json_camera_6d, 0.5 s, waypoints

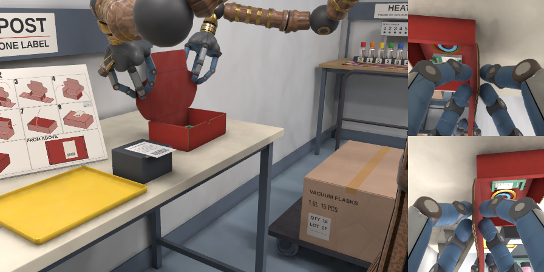R -37 -217 1509, -27 95 -12, 20 -7 -98, 16, tips 0 -18 179, 19 0 179, 0 18 180, -18 0 180. L -199 -141 1255, 22 73 65, -91 39 -14, 21, tips 0 20 179, 20 0 179, 0 -20 179, -19 0 179. Base. Camera 1264, 0 -96 -29
{"right": {"position": [-0.037, -0.217, 1.509], "rotation": [0.942, 0.290, 0.169, 0.196, -0.066, -0.978], "gripper": 0.016, "thumb": [0.000, -0.018, 0.179], "index": [0.019, 0.000, 0.179], "middle": [0.000, 0.018, 0.180], "ring": [-0.018, 0.000, 0.180]}, "left": {"position": [-0.199, -0.141, 1.255], "rotation": [0.355, 0.562, -0.747, -0.909, 0.395, -0.135], "gripper": 0.021, "thumb": [0.000, 0.020, 0.179], "index": [0.020, 0.000, 0.179], "middle": [0.000, -0.020, 0.179], "ring": [-0.019, 0.000, 0.179]}, "base": [0.000, 0.000, 0.000]}

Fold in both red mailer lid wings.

{"right": {"position": [-0.037, -0.217, 1.509], "rotation": [0.942, 0.290, 0.169, 0.196, -0.066, -0.978], "gripper": 0.010, "thumb": [0.000, -0.016, 0.178], "index": [0.009, 0.000, 0.179], "middle": [0.000, 0.014, 0.180], "ring": [-0.013, 0.000, 0.179]}, "left": {"position": [-0.200, -0.141, 1.255], "rotation": [0.355, 0.561, -0.747, -0.909, 0.395, -0.135], "gripper": 0.000, "thumb": [0.000, 0.012, 0.179], "index": [0.012, 0.000, 0.179], "middle": [0.000, -0.011, 0.179], "ring": [-0.007, 0.000, 0.179]}, "base": [0.000, 0.000, 0.000]}
